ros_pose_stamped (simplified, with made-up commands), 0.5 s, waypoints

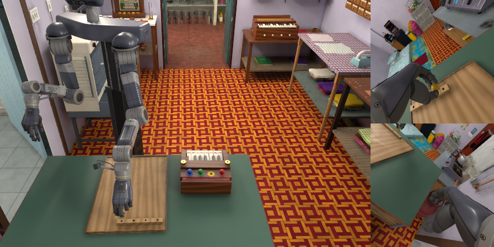R 440 -118 997, 0 0 -100, 86 50 0, 64, tips 15 7 125, 24 86 125, 6 86 125, -10 40 66, -22 39 59. L 621 484 915, 0 -1 -100, -90 -44 1, 13, tips 15 -31 124, 24 -59 126, 6 -58 125, -10 -40 59, -21 -39 53. Base. Camera 1244 1050 1890, -75 -34 -56, -41 91 0
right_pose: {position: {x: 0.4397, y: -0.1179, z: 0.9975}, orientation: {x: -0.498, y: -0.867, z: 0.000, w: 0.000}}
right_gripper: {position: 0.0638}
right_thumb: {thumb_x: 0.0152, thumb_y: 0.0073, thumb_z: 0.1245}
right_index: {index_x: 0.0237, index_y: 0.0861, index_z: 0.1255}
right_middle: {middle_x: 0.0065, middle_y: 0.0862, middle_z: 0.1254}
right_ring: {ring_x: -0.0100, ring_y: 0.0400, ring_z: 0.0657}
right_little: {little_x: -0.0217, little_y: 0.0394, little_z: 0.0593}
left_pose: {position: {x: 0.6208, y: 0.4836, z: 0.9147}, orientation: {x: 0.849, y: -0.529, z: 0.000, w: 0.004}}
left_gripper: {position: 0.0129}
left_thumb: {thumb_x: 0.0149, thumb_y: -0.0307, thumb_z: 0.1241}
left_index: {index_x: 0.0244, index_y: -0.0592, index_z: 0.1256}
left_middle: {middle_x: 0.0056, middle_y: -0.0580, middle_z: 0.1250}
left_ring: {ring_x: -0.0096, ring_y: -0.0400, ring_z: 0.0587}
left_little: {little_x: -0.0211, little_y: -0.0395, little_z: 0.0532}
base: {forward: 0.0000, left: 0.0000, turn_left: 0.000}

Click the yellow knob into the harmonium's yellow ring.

right_pose: {position: {x: 0.4396, y: -0.1177, z: 0.9978}, orientation: {x: -0.499, y: -0.867, z: 0.000, w: 0.001}}
right_gripper: {position: 0.0640}
right_thumb: {thumb_x: 0.0152, thumb_y: 0.0076, thumb_z: 0.1245}
right_index: {index_x: 0.0237, index_y: 0.0860, index_z: 0.1255}
right_middle: {middle_x: 0.0064, middle_y: 0.0863, middle_z: 0.1254}
right_ring: {ring_x: -0.0101, ring_y: 0.0400, ring_z: 0.0654}
right_little: {little_x: -0.0214, little_y: 0.0395, little_z: 0.0593}
left_pose: {position: {x: 0.5463, y: 0.5372, z: 0.9675}, orientation: {x: 0.890, y: -0.456, z: 0.001, w: 0.003}}
left_gripper: {position: 0.0004}
left_thumb: {thumb_x: 0.0174, thumb_y: -0.0528, thumb_z: 0.1161}
left_index: {index_x: 0.0212, index_y: -0.0462, index_z: 0.1206}
left_middle: {middle_x: 0.0056, middle_y: -0.0490, middle_z: 0.1210}
left_ring: {ring_x: -0.0105, ring_y: -0.0415, ring_z: 0.0568}
left_little: {little_x: -0.0207, little_y: -0.0402, little_z: 0.0522}
